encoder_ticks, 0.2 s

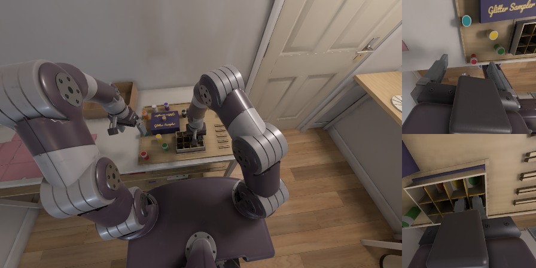R joints -24 31 27 99 0 23 24, 402 -37 39, 0 0 -100, -1 -100 0, 19. L joints 10 14 15 110 0 41 -27, 407 250 179, 1 1 -100, -30 -95 -1, 94. Torso joints 705. Base. Camera 10 -8 745, 51 -7 -86, -13 -99 0
1777,2400,2357,3175,2051,2305,2324,19,2158,2205,2222,3298,2043,2509,1741,94,705,0,0,2048

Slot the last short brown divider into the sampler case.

1776,2400,2356,3174,2050,2307,2325,19,2158,2205,2222,3298,2043,2509,1741,94,705,0,0,2048
